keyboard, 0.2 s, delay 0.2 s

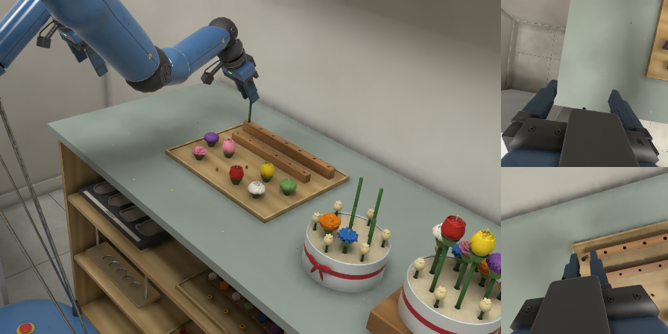R 51 616 1406, 39 87 31, 63 0 -78, 22. L -377 545 1374, 27 91 31, 69 4 -72, 94. Base. Camera 739, 4 52 86, 100 -8 0

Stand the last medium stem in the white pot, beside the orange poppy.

-
